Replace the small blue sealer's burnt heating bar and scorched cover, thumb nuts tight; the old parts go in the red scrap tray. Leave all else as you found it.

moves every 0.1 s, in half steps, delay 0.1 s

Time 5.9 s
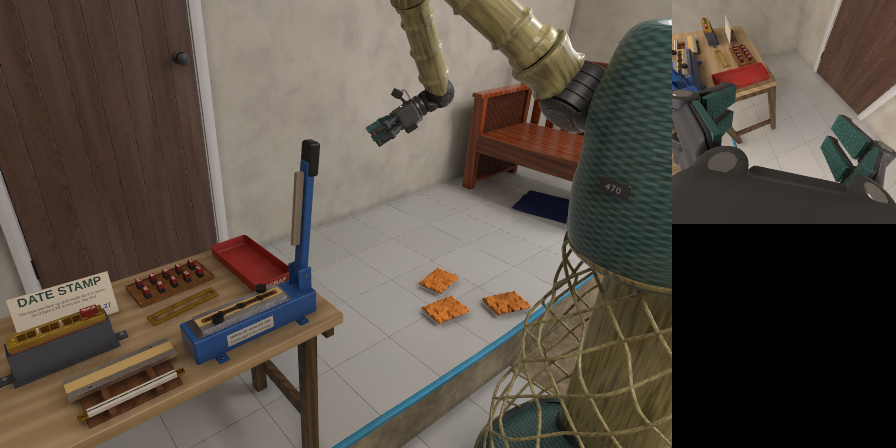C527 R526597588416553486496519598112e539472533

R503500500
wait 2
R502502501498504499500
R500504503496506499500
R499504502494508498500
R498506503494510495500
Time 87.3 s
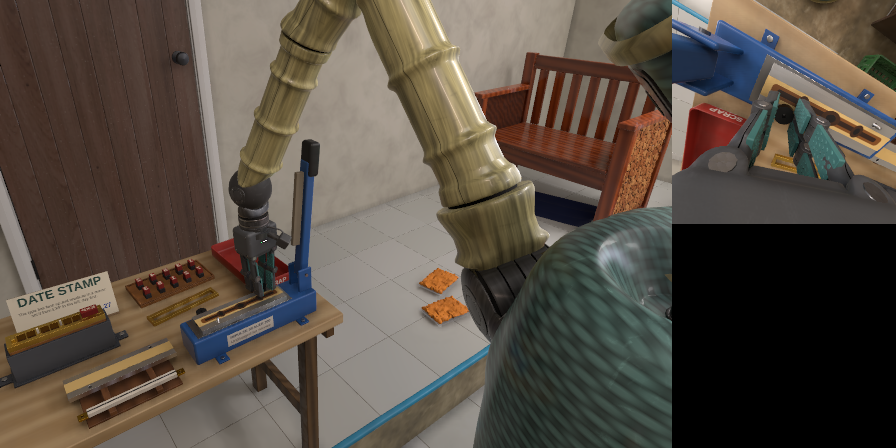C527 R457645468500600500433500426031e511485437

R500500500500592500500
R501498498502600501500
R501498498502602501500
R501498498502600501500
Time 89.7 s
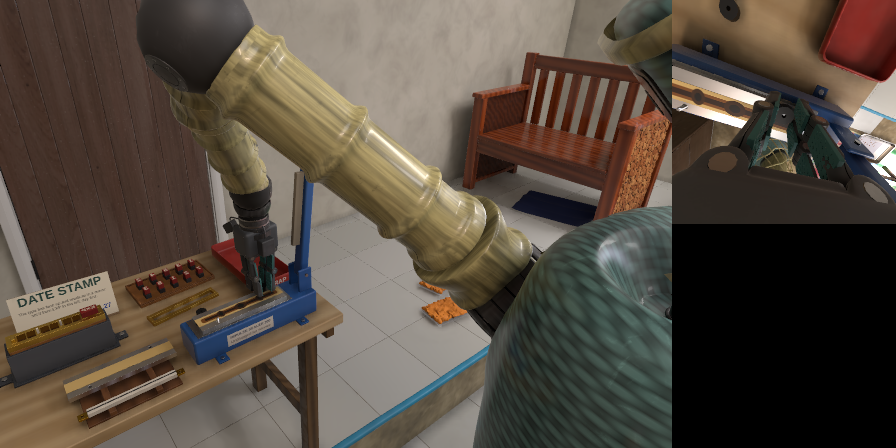C527 R457646468500600500573500569021e467508380

R500500500498408499500
R500500500498400499492
R500500500498400499500
R500500500497398500500
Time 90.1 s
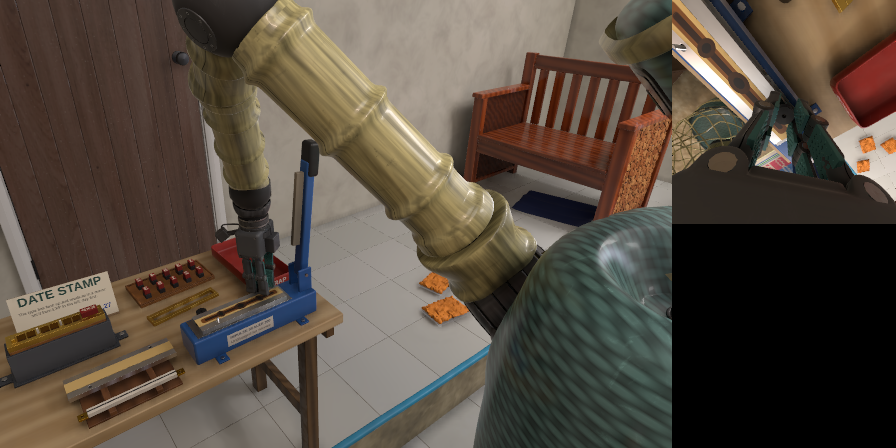C527 R457646468500600500518500598020e475499390

R500500500497398500500
R500500500497400500500
R500502500496398499500
R500502500497398498500
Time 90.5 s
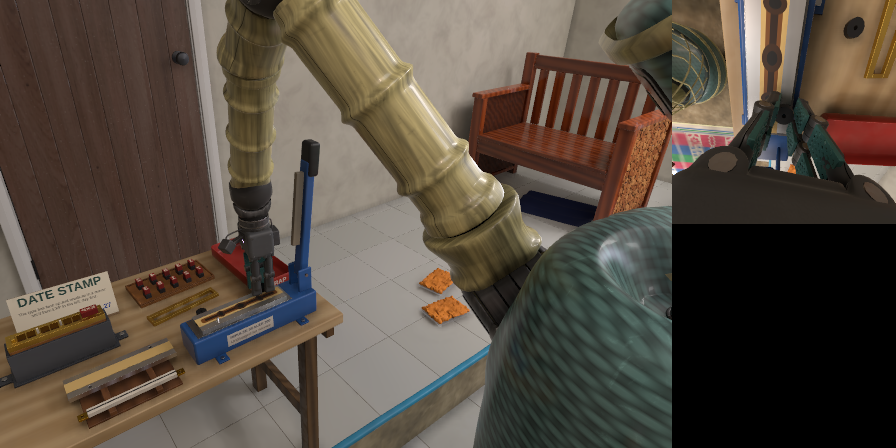C527 R457646468500600501445499584020e486490404

R500500500497398498500
R500500500496400499500
R500500500496398499500
R500498500497398500500
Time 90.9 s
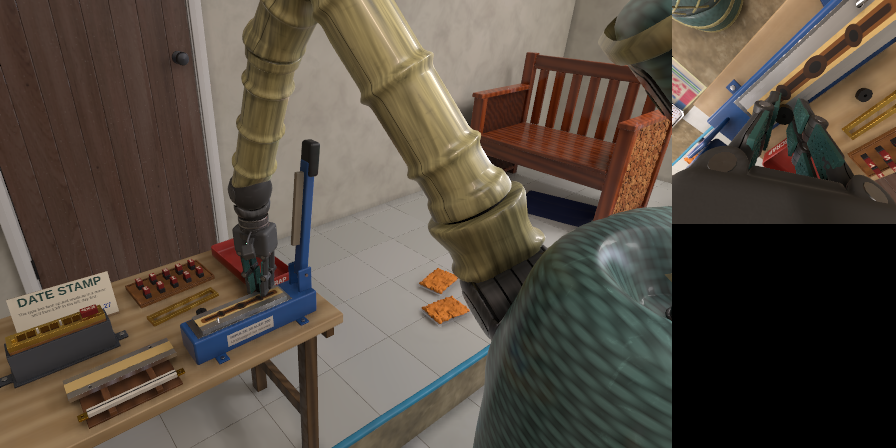C527 R457645468500600501403500523020e497486418

R501498498498400499500
R501498498498402499500
R501496498497412498500
R500496500497430498500
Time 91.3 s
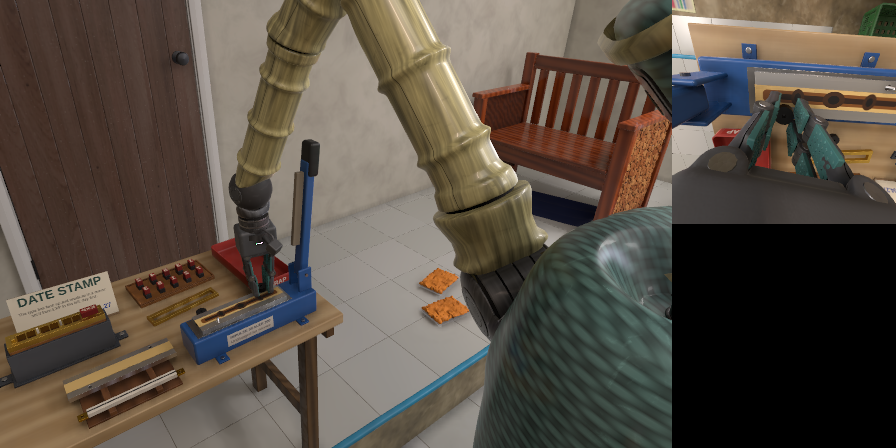C527 R457645468500600501414500449020e507485430

R501496498498460499500
hold
hold
R501500498499504502512
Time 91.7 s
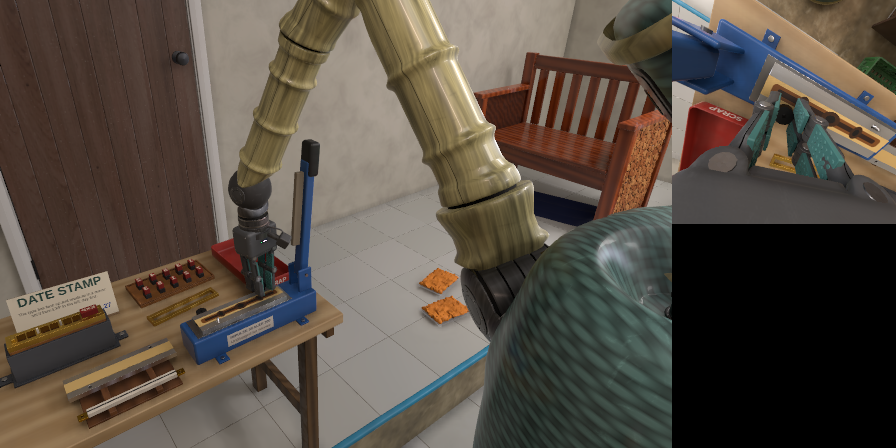C527 R457645468501600500436500424020e511485436

R501504498500512500500
R500504500502540501500e483502483
R498500499502572501500
R501498498502592501500
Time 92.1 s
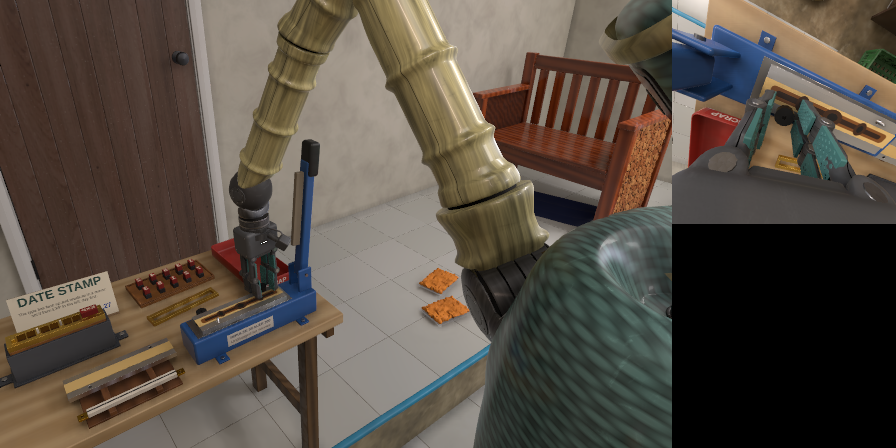C527 R457646469500600500426500433032e510485435

R501498498502600501500
R501498498500600500500
R500498500500602500500
R500498500502602501500
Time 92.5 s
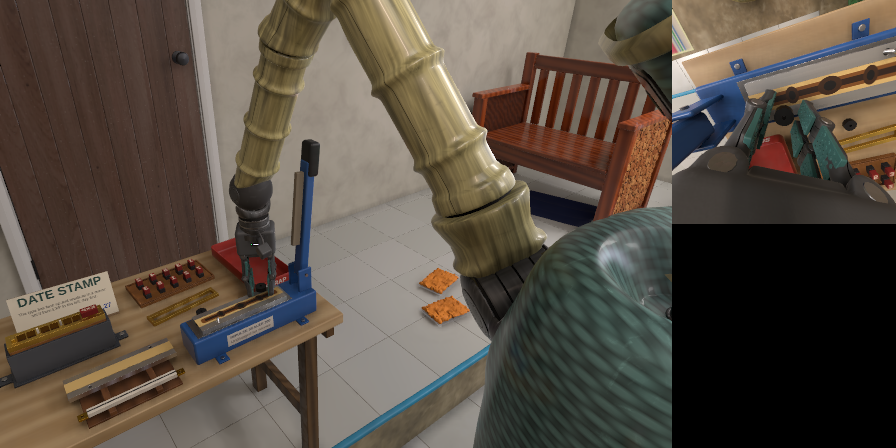C527 R457646468500600500400500499032e500486423

R501498498502600501500
R501498498502600501500e453518439
R500500500502600501500
R500500500502600501500
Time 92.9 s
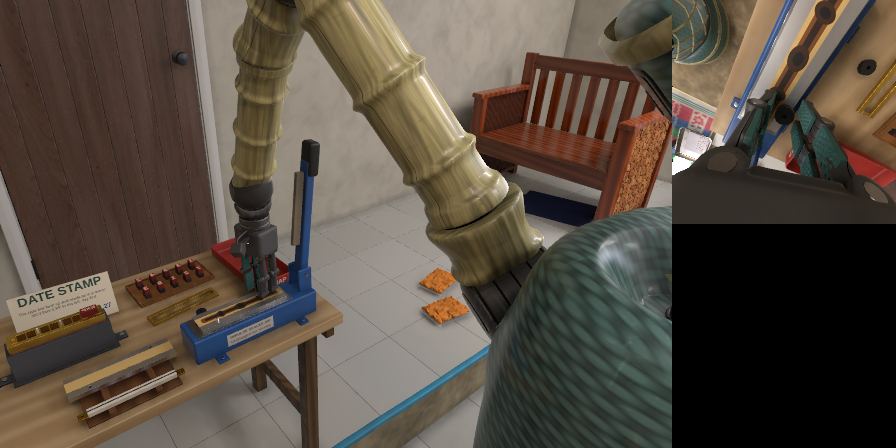C527 R457646468500600500427500568032e490489409

R500498500502602501500
R501498498502600501500
R501498498502600501500e449542434
R500498500500602500500
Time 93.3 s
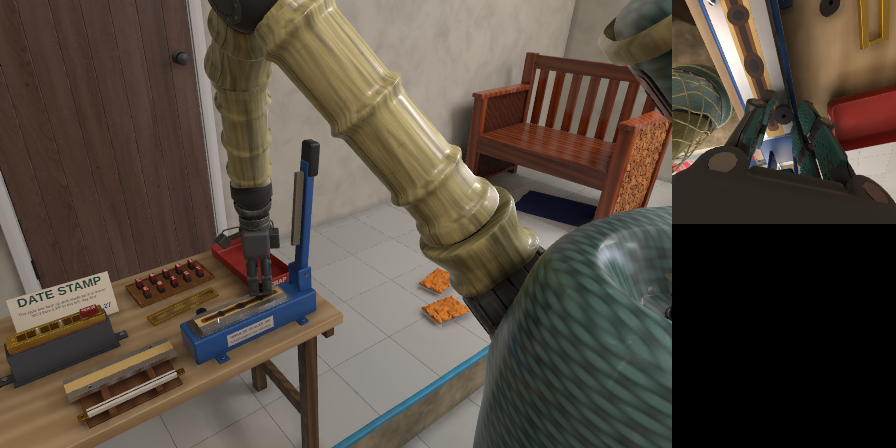C527 R457646468499600500494500600032e478496394

R500498500500600500500
R500500500503588500500
R501500498503570500500
R501500498500540500500
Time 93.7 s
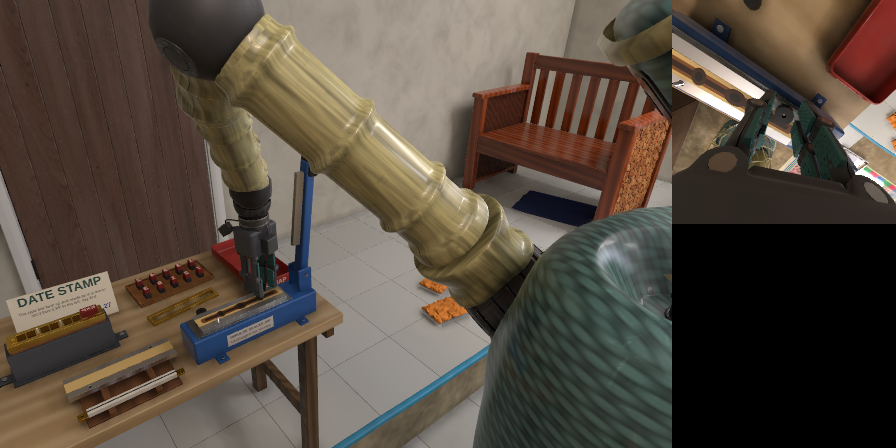C527 R457646469500600500562500579032e468506381

hold
hold
hold
R500498497502498501482
